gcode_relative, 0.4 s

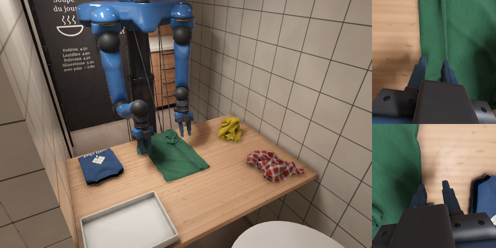R 462 -188 108, 19 0 -98, 21 -98 4, 32. L 421 61 105, 34 -6 -94, -16 -99 0, 32. Base. Camera 1377 -459 829, -75 41 -52, 47 88 1

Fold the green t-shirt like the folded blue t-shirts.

T1 G91 G1 X-53.4 Y-0.7 Z-9.8 A-0.6 B3.0 C4.9 S32.3
T2 G91 G1 X50.0 Y-52.7 Z-14.8 A0.0 B0.6 C2.9 S31.6
